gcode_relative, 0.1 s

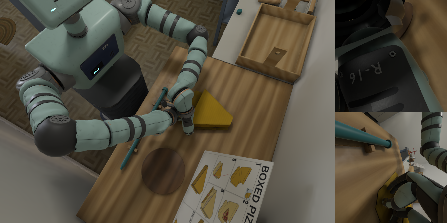R 517 35 836, 38 20 -90, -33 94 7, 22, tips 12 22 104, 18 58 105, 4 56 105. L 572 7 833, 5 29 -96, -69 70 18, 0, tips 14 -28 90, 16 -40 91, 5 -38 53. Base. Camera 661 -183 1548, -27 25 -93, 80 59 -8

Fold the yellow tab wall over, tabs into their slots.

T1 G91 G1 X0.0 Y0.0 Z0.0 A0.0 B0.0 C0.0 S25.1
